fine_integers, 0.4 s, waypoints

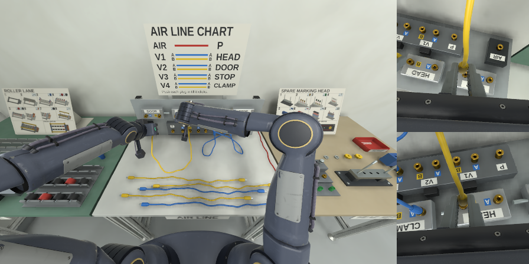R 606 46 201, 71 5 -70, 1 100 8, 14. L 519 206 213, 74 -11 -66, 1 99 -15, 14. Base. Camera 56 0 625, 74 -1 -67, -1 -100 0
60551,4630,20105,531,23453,918,1395,51901,20555,21332,-684,22973,-1786,1406,0,0,0

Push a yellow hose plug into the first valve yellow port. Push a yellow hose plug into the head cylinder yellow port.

61764,4582,19411,530,23419,962,0,51862,20531,21349,-675,22978,-1770,6,3,2,1
